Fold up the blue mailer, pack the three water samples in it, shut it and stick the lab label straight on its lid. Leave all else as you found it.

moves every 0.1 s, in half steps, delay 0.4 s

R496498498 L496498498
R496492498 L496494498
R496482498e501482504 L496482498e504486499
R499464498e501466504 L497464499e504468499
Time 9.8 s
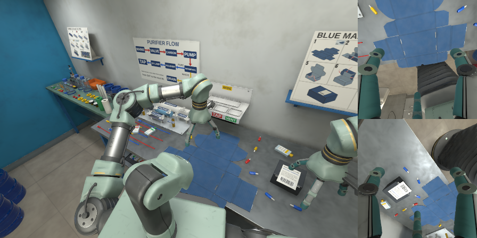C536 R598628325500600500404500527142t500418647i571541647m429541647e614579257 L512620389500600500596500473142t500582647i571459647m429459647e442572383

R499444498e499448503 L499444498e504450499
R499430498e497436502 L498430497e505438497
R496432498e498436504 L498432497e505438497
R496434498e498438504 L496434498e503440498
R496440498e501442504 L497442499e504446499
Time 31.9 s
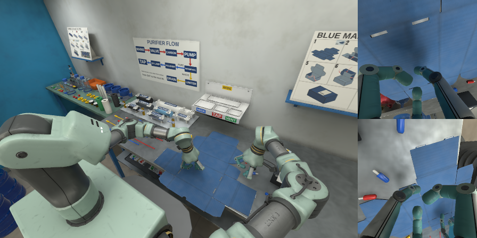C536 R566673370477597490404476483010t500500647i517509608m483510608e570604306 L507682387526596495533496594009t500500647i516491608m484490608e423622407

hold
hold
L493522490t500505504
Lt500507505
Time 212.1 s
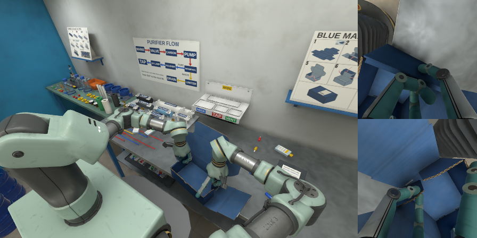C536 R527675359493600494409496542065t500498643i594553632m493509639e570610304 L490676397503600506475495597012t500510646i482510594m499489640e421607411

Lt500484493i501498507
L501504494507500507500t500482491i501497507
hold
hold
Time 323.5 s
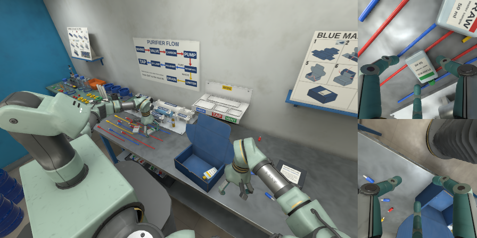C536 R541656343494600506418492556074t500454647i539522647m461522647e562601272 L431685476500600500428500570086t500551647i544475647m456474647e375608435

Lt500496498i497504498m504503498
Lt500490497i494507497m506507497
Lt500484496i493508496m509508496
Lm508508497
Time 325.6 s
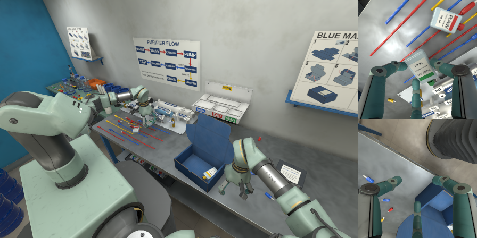C536 R541656343494600506418492556074t500454647i539522647m461522647e562601272 L433662474500600501428499570051t500539647i524482645m475482645e373599436

L607490370510500510500
L607492370510500510500i495511497m504510498
L607492370510500510500
L607492370510500510500
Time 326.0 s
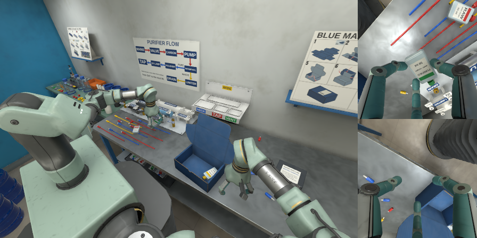C536 R541656343494600506418492556074t500454647i539522647m461522647e562601272 L447656458495600505429493570051t500539647i525482645m475482645e379594437

L606492371510500510500
L606492371510500510500
L606492371510500508500
R499496498 L606492371510500508500
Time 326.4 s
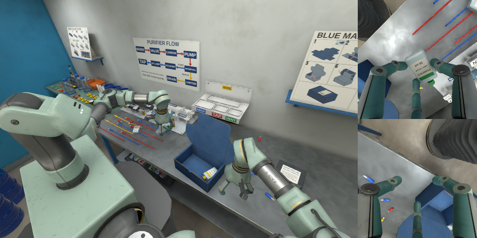C536 R541656343494600506418492556074t500454647i539522647m461522647e562601272 L464655438489599511429485569051t500539647i525482645m475482645e397594439

L606492371508500509500
L606492371510502510500
L588494391508502509500
L557494427
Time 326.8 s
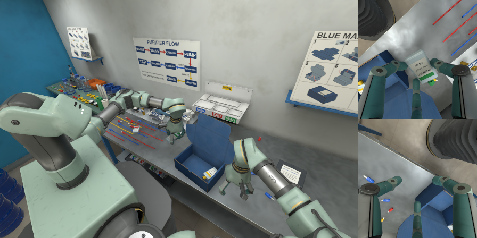C536 R541656343494600506418492556074t500454647i539522647m461522647e562601272 L480654419483597516430477568051t500539647i525482645m475482645e421593435

hold
Lt500485496i496511498m503510498
hold
hold
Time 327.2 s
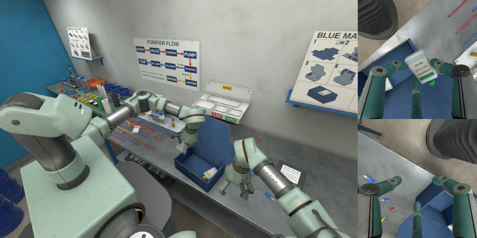C536 R541656343494600506418491556074t500454647i539522647m461522647e562601272 L496653400478595521432470567051t500539647i525482645m475482645e445591424

hold
hold
L497498499
hold
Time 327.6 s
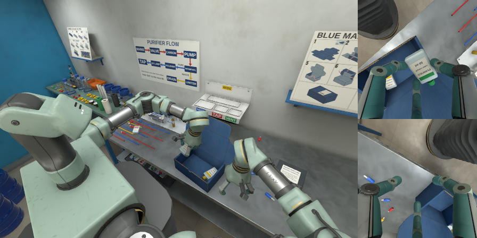C536 R541656343494600506418491556074t500454647i539522647m461522647e562601272 L498653398478595522432469567051t500539647i525482645m475483645e450591420

L494500502
hold
hold
Li497511497m502510498
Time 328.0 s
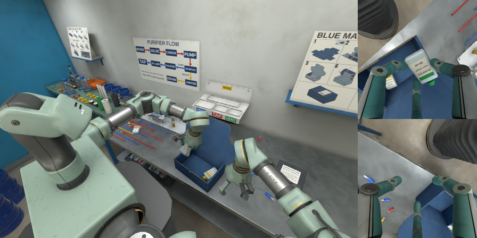C536 R541656343494600506418491556074t500454647i539522647m461522647e562601272 L498653398478595522432469567051t500539647i525482646m475483645e450591420

hold
hold
L525528497
L545562495
L542602498
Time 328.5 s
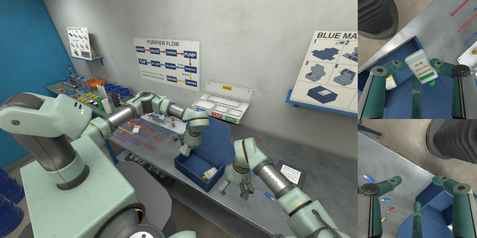C536 R541656343494600506418491556074t500454647i539522647m461522647e562601272 L498653398478595521432469567051t500539647i525483645m475483645e450591420

L522622504
R497498499 L503616508i498511498m502510498e503576486
L493600507e498562489
L492582506e498550489
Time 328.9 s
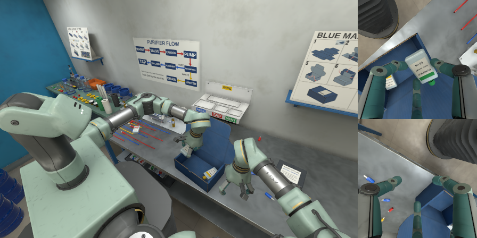C536 R541656343494600506418491556074t500454647i539522647m461522647e562601272 L501657398478595521432469567051t500539647i525483645m475483645e452594418

L492570503
L494550502
hold
hold
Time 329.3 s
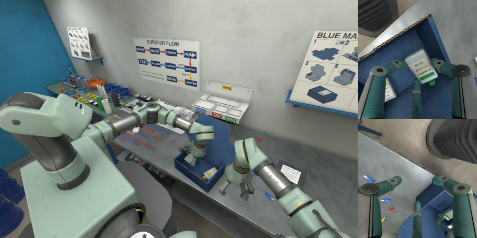C536 R541656343494600506418491556074t500454647i539522647m461522647e562601272 L504675398478595521432469567051t500540647i525483645m475483645e454605415

hold
hold
L497500499500498500500t500492498i498505499m501504499
Lt500501500i500500501m501500500
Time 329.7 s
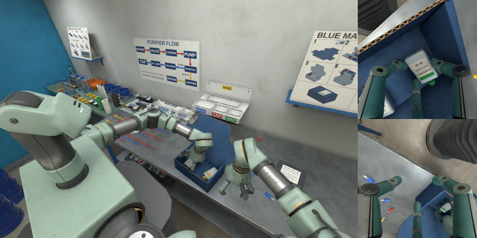C536 R541656343494600506418491556074t500454647i539522647m461522647e562601272 L503684399478595521432469567051t500540647i525483645m475483645e453611414

Lt500501500i501499500m499499500
Lt500502500i503499500m497499500
Lt500503500i504498500m495498501
Lt500506500i512495501m489495501
Lm490496501
